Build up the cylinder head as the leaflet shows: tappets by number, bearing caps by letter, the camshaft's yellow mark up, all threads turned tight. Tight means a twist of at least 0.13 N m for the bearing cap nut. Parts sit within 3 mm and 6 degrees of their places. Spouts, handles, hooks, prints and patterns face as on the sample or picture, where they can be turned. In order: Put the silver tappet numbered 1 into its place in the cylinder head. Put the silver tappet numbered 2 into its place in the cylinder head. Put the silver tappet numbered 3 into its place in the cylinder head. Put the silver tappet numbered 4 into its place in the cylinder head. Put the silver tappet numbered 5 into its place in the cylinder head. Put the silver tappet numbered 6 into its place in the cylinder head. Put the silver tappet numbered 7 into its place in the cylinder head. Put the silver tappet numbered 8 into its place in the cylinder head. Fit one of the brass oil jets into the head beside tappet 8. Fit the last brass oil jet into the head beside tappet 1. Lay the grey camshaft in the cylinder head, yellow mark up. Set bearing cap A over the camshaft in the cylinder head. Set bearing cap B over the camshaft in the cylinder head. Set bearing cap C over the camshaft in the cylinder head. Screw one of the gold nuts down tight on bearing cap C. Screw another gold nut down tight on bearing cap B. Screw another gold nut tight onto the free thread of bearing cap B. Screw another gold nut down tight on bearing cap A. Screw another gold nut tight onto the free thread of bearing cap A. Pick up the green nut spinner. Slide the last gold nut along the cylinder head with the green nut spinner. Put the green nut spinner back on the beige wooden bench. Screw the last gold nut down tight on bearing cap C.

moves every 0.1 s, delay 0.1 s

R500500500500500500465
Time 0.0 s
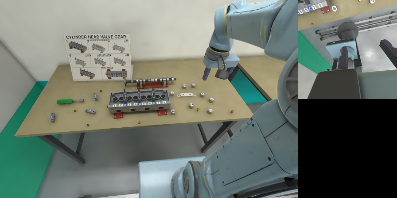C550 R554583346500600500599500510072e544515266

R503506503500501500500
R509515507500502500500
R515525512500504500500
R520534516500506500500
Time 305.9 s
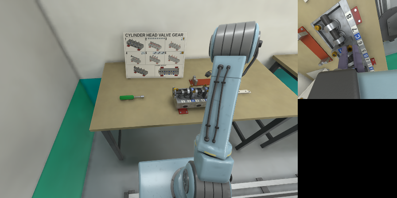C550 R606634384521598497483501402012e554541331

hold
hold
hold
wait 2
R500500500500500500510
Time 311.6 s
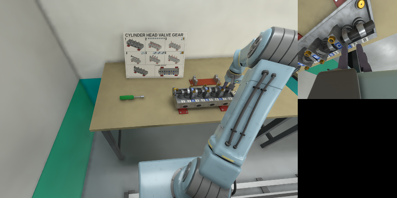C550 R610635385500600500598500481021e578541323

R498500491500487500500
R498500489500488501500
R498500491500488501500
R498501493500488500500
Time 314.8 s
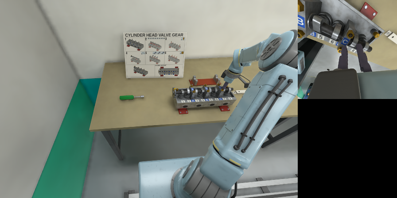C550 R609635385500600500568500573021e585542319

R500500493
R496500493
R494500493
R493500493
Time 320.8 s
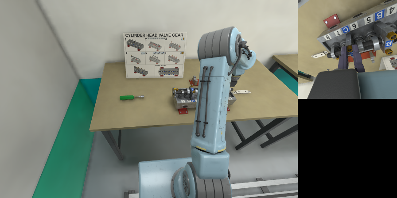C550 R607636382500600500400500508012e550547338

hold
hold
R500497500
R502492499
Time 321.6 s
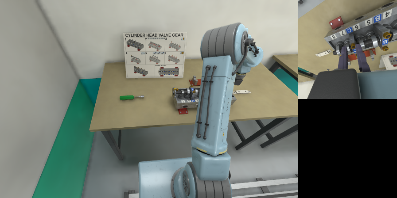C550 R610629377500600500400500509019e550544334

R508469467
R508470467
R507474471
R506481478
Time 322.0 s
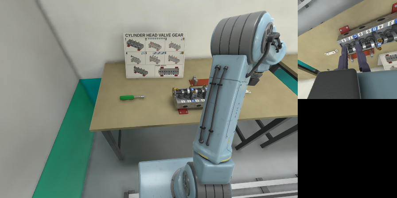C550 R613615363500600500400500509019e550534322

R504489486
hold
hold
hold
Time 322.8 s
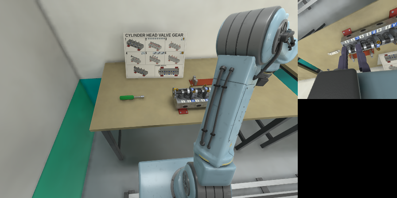C550 R615611358500600500400500509019e551530317

hold
hold
hold
hold
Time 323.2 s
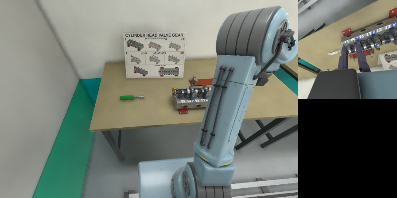C550 R615611358500600500400500509019e551530317

done
